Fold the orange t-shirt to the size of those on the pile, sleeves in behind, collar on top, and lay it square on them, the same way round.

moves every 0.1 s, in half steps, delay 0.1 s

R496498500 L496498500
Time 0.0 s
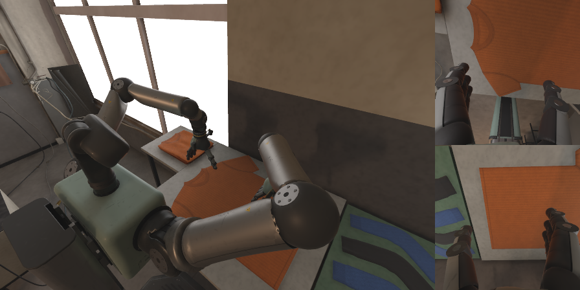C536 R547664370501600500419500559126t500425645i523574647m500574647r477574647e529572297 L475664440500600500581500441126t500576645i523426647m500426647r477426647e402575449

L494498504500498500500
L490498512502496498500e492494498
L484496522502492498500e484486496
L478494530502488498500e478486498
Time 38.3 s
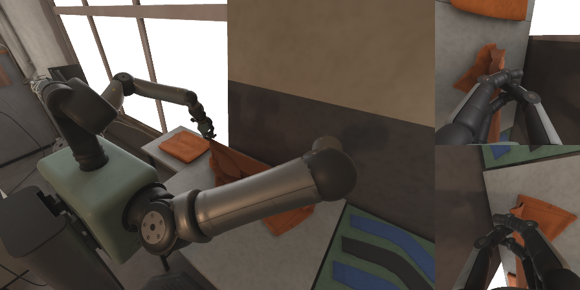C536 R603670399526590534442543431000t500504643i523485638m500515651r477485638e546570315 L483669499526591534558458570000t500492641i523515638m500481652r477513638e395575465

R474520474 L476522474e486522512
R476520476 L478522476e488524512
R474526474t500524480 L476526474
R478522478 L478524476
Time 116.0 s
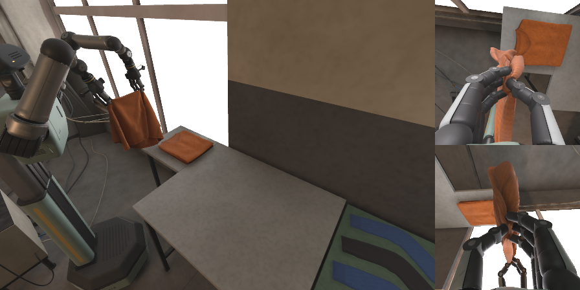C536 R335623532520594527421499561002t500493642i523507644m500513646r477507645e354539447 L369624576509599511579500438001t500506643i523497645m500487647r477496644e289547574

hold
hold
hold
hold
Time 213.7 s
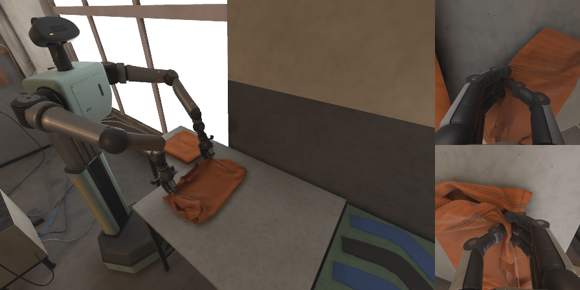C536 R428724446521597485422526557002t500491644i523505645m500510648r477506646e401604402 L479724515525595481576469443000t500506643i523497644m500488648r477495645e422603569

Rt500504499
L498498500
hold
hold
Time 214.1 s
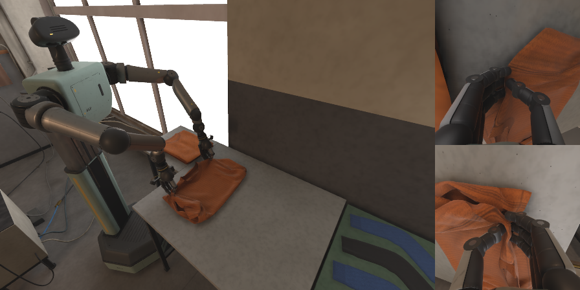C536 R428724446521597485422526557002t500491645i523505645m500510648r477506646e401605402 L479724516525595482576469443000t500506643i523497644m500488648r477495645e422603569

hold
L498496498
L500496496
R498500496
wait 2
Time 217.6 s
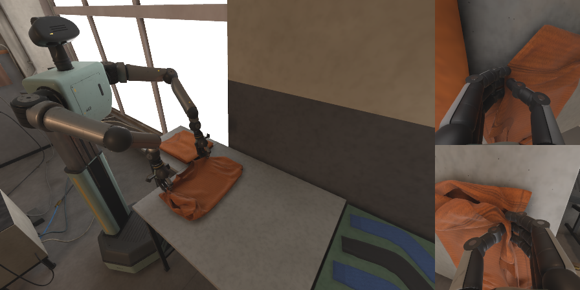C536 R422723451524596483423529557004t500489644i523508646m500511647r477509646e402606406 L473723520525595482576469443001t500507643i523494645m500488647r477492645e420602576

Rt500494501 Li500493501m500496500
Rt500497500m500502500
Rt500499500 Lt500502500m500499500r500499500
Rt500498500i500502500m500501500r500501500
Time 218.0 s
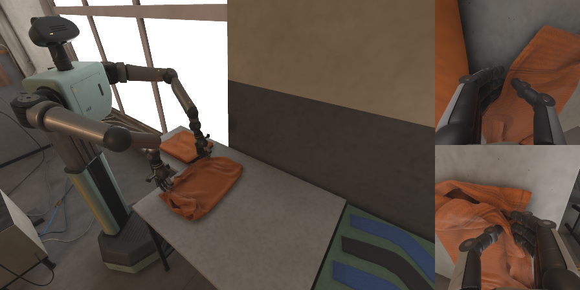C536 R422723451524596483423529557014t500483645i523515646m500515646r477515646e402606406 L473723520525595482576469443014t500517645i523485647m500485647r477485647e420602576

Rt500497500i500504500m500503500r500503500 L496496500t500503500i500497500m500497500r500497500
R496498500t500498500i500502500m500502500r500501500 Lt500501500i500499500m500499500r500499500
R496496500t500496500i500504500m500504500r500504500 L496496500t500504500i500496500m500496500r500496500
R496494500t500498500i500501500m500502500r500501500 L494496500t500501500i500499500m500499500r500499500
R496492500t500495500i500504500m500505500r500505500 L494492500t500504500i500496500m500496500r500496500
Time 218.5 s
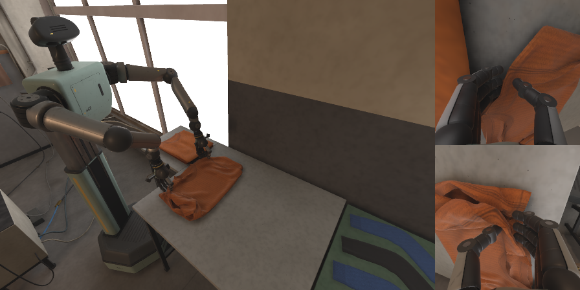C536 R421723451524596483423529557020t500480645i523518646m500518646r477518646e402605406 L472723520525595482576469443019t500519645i523483647m500483647r477483647e420602577

R496490500t500499500i500501500m500501500r500501500 L496488500t500501500i500499500m500499500r500499500
R496484500t500496500i500505500m500504500r500504500 L498482500t500504500i500496500m500496500r500496500
R496476498t500499500i500502500m500501500r500501500 L498474500t500501500i500499500m500499500r500499500
R498464498t500495500i500505500m500504500r500505500 L498462498t500504500i500496500m500497500r500496500
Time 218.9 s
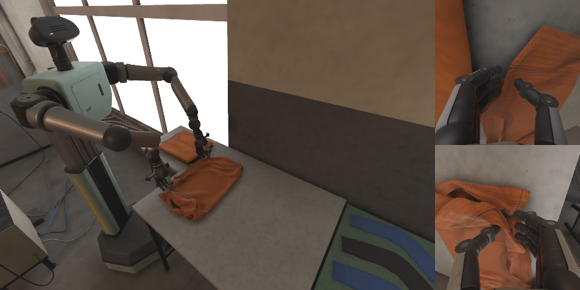C536 R421720451524596483423529557026t500477645i523521646m500521646r477521646e403603405 L472720521525595482576469443024t500522645i523480647m500480647r477480647e420600578

R498454498t500499500i500501500m500501500r500501500 L498454498t500501500i500499500m500499500r500499500
R498446498t500496500i500503500m500504500r500504500 L500446498t500504500i500496500m500497500r500496500
R500444496 L500442496t500504500i500496500m500496500r500496500
R500460496i500502500 L500458496m500496500
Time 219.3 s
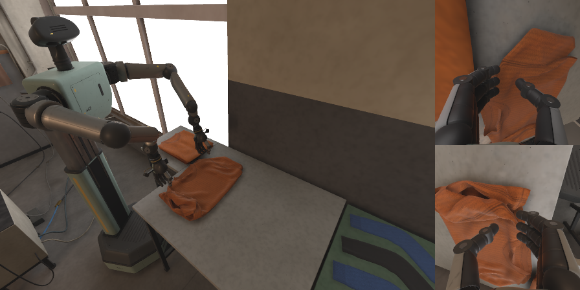C536 R421710451524596483423529557032t500474645i523524646m500524647r477524646e403597403 L472710520525595482576469443029t500524645i523477647m500477647r477477647e419593582

L498484498
hold
R500500498498500500500
hold
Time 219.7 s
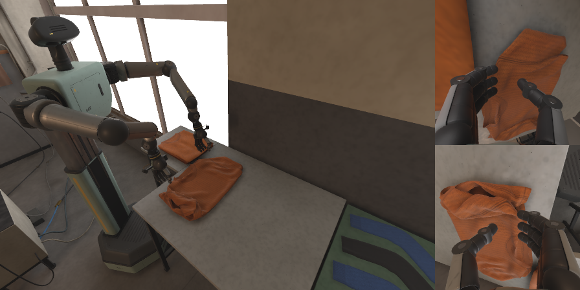C536 R422707451524596483423529557036t500473645i523526646m500526647r477526646e403595403 L473707520525595482576469443035t500527645i523474647m500474647r477475647e419592582

R496498500i500501500
R498496498500498500500 L496496498
R500496496500496502500t500499500i500501500m500501500r500501500 L496492498500498500500
R504494494500492502500 L496490496500496502500t500501500i500499500m500499500r500499500
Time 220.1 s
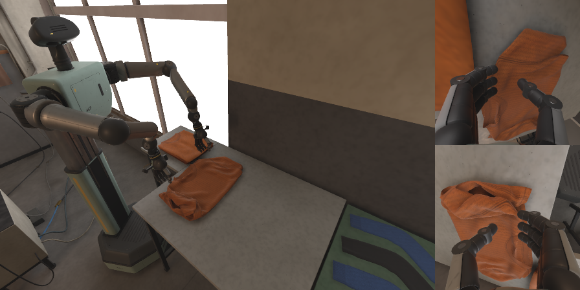C536 R422707451523596483422529556036t500472645i523526647m500526647r477526646e403595403 L472707520525595482576469443035t500527645i523474647m500474647r477474647e419592582

R506492494500490502500i500501500 L496488494500494504500m500500499
R508492494500488504500t500498500m500501500r500501500 L494486494502492504500t500502500m500499500r500498500
R510490492500484506500t500499500i500501500 L494482494502492504500t500501500r500500499
R510488490500482506500t500498500i500502500m500502500r500502500 L494480492500490504500t500502500i500498500m500498501r500498500
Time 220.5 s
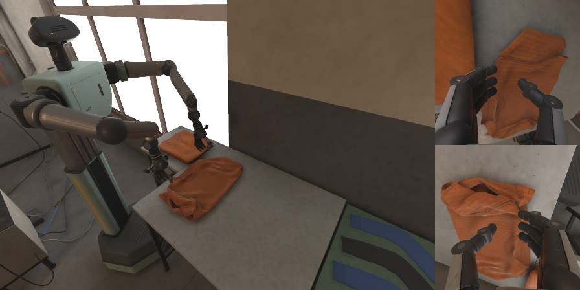C536 R424705450522596484417527549038t500471645i523527647m500527647r477527646e403593401 L472704519523596483580472447037t500528645i523474647m500474646r477473647e419591581

R512488488500480506500t500499500i500501500m500501500r500501500e498478488 L492478490500490504500t500500499i500499500m500499500r500499500
R514488488500478506500t500497500i500503500m500503500r500503500 L490478490502488506500t500502500i500498500m500498500r500498500
R516488488500476508500t500499500i500501500m500501500r500501500 L490476488502488508500t500501500i500499500m500499500r500499500
R518488488500474508500t500496500i500503500m500503500r500504500 L492476486502488506500t500503500i500498500m500498500r500498500
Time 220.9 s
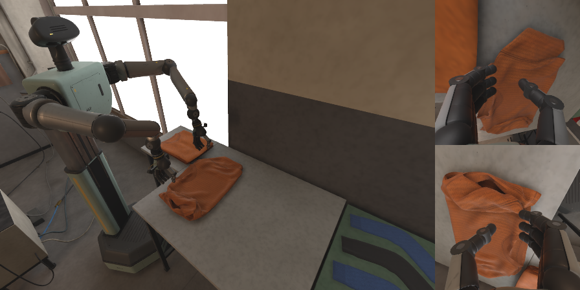C536 R427703448520597487409523535042t500470645i523529647m500529647r477529646e402588398 L471700517521597486585475454039t500529645i523472647m500472647r477472647e420589580

R518490488500474508500t500499500i500501500m500501500r500501500 L492476486502486506500t500501500i500499500m500499500r500499500
R516490488500474508500t500496500i500504500m500504500r500504500 L490478488502486508500t500503500i500498500m500497500r500497500
R518490488500474508500t500499500i500501500m500501500r500501500 L488478488502486508500t500501500i500499500m500499500r500499500
R518494486500476508500t500496500i500504500m500504500r500504500 L488480486502488506500t500503500i500497500m500497500r500497500
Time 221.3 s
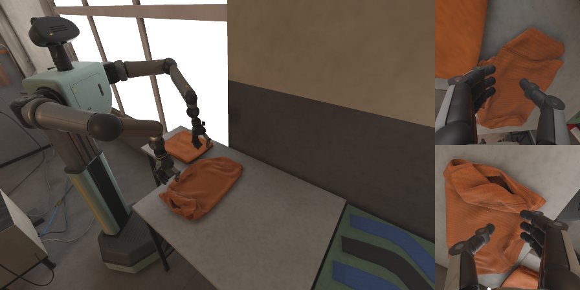C536 R431701445516598490403517516047t500467645i523531647m500531647r477532646e402585395 L469695515517598489591480463043t500531645i523471647m500470647r477470647e422587577

R518496488500476508500t500499500i500501500m500501500r500501500 L488482486502488506500t500501500i500499500m500499500r500499500
R518496486500474506500t500496500i500504500m500504500r500503500 L490482484500486506500t500503500i500497500m500498500r500498500
R518496488500474506500t500499500i500501500m500501500r500501500 L490482484500486508500t500501500i500499500m500499500r500499500
R518498488500474504500t500497500i500503500m500503500r500503500 L488484486502486506500t500503500i500497500m500498500r500498500
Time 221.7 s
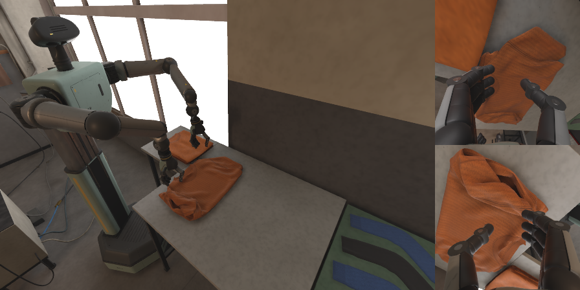C536 R436701442512599492401511497051t500465645i523534647m500534647r477534646e401584395 L467692512513599491595485472047t500533645i523468647m500469647r477469647e423586574

R518498488500474504500t500499500i500501500m500501500r500501500 L488486486502486504500t500501500i500499500m500499500r500499500
R520500488500474504500t500497500i500502500m500502500r500502500 L486486484502486504500t500503500i500498500m500497500r500497500e510490476
R520500490502474504500t500499500i500501500m500501500r500501500e498512496 L488486484502486504500t500501500i500499500m500499500r500499500e510490476
R520500488502474504500t500498500i500502500m500502500r500502500e500516492 L486486482502486504500t500503500i500497500m500497500r500497500
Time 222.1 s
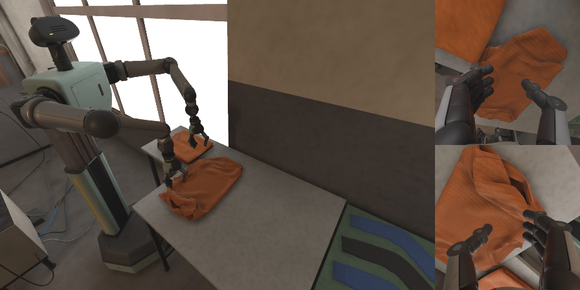C536 R441701440509599494403508477055t500463645i523536647m500536647r477535646e401583394 L465689508511599493598488482050t500535645i523467647m500467647r477467647e424584570

R520502486502474504500i500501500m500501500r500501500 L486488484502486504500t500501500i500499500m500499500r500499500
R524500488502474504500t500498500i500501500m500501500r500501500 L486486482502486504500t500503500i500497500m500497500r500497500
R522502488502474504500 L484488482502486504500t500501500i500499500m500499500r500499500
R520504490502474504500i500501500m500501500r500501500 L484488482502486504500t500503500i500498500m500497500r500497500
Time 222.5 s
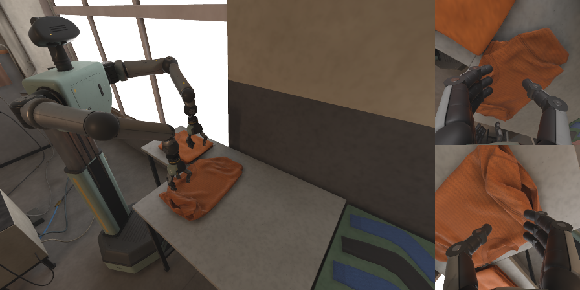C536 R446701437506600497409505459057t500462645i523537646m500537647r477536646e401584395 L462686505508600496599492493054t500537645i523465647m500465647r477465647e425584567

R518504488500474504500 L484488482502486504500t500501500i500499500m500499500r500499500
R518504488500474502500t500499500i500502500m500502500r500502500 L486488480500486504500t500503500i500497500m500498500r500498500
R520504488502474502500i500501500m500501500r500501500 L484490480500486504500t500501500i500499500m500499500r500499500
R518506490502476504500t500498500i500501500m500501500r500501500 L484492480502486504500t500503500i500497500m500497500r500497500
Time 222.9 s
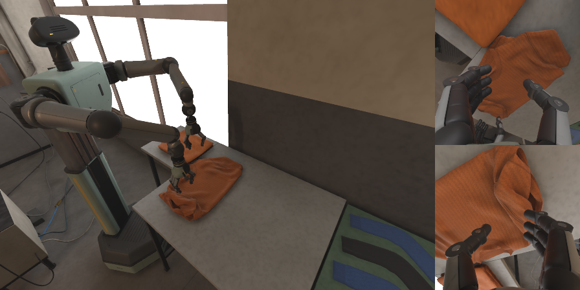C536 R450703435504600499419503441059t500461645i523538646m500538646r477538646e402584397 L460684501506600497600495504057t500538645i523463647m500463647r477463647e426583563

R516508488500476504500t500499500i500501500m500501500e504522514 L484492480502486504500t500501500i500499500m500499500r500499500
R516508488502476504500t500499500r500501500e504528510 L484492480502486504500t500503500i500498500m500498500r500498500
R514508488502478504500t500499500e502528510 L482492482502488504500t500501500i500499500m500499500r500499500e506492476
R510514492500480502500e504530514 L484494482502490504500t500502500i500498500m500498500r500498500e506486472
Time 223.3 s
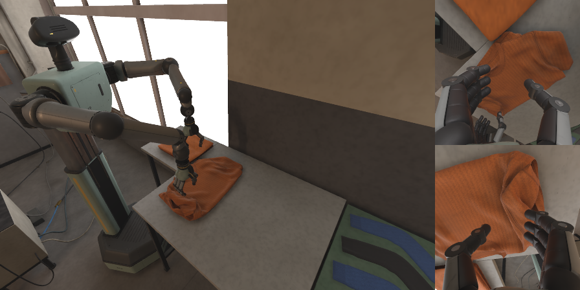C536 R454705432500600500431500427060t500460645i523538646m500538646r477538646e403588399 L457683496503600499599497514061t500540645i523462647m500462647r477462647e427583559

R508524494500486500500e504526518 L488494484500490502500t500501500i500499500m500499500r500499500e506488478
R506530496500492498500e504526520 L488496486500492502500t500502500i500498500m500498500r500498500e500494482
R504530496500494498500e504532516 L490496490502494502500
R502528496500494500500e500536514 L492496492502494502500
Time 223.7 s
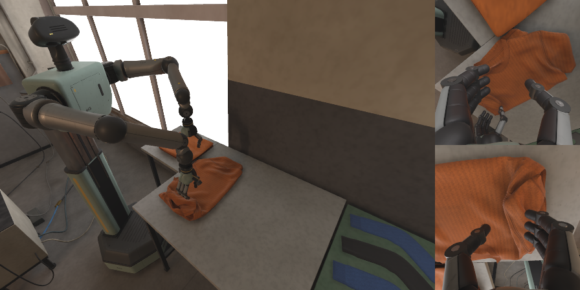C536 R457711431500600500439500421061t500460645i523538646m500538646r477538646e403594402 L454682493501600500598499521063t500541645i523460647m500460647r477460647e428581555

R502522496e498532512 L492496494
R500512498 L494498498500498500500
hold
hold
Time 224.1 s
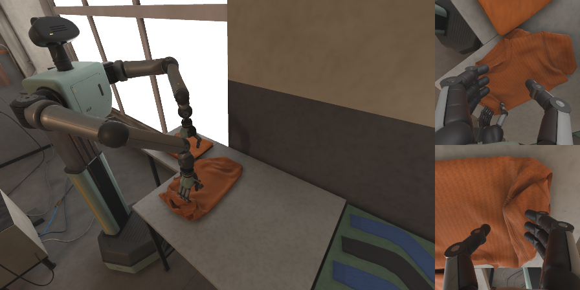C536 R457715430500600500440500420061t500460645i523538646m500538646r477538646e403598403 L454682492500600500597500523065t500542645i523459647m500459647r477460647e428581554

hold
hold
R498502498
R498508498
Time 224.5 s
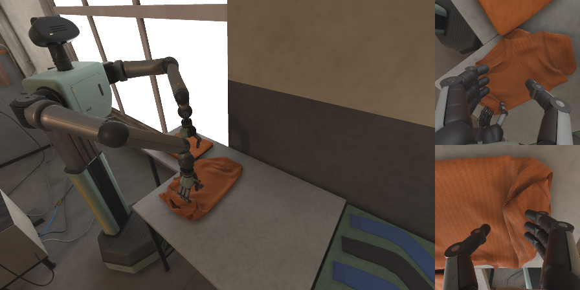C536 R457715430500600500440500420061t500460645i523538646m500538646r477538646e403598403 L454682492500600500597500523065t500542645i523459647m500459647r477459647e428581554

R498514500
R498518498
R498518498 L498498500
R498520498
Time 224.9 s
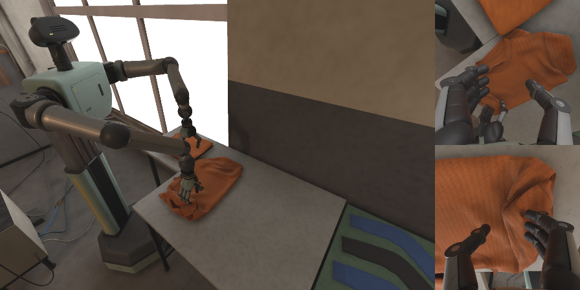C536 R457719430500600500440500420061t500460645i523538646m500538646r477538646e403601404 L454682492500600500597500523065t500542645i523459647m500459647r477459647e428581554

R500518498
R498518498
R498516498
R498512498t500502500i500498500m500498500r500498500
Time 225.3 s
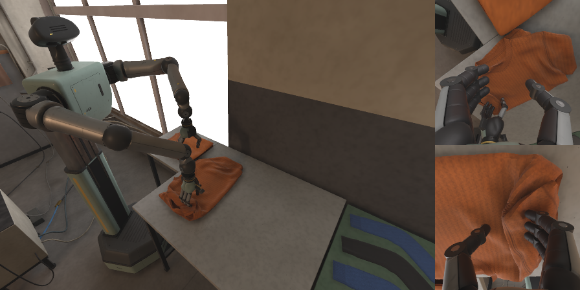C536 R458724430500600500440500420061t500460645i523538646m500538646r477538646e403604406 L454682492500600500597500523065t500542645i523459647m500459647r477459647e428581554

R496504496i500499500m500499500r500499500
R494500496t500506500i500497500m500497500r500497500
R494498496t500503500
R492498496t500505500i500495500m500495500r500495500
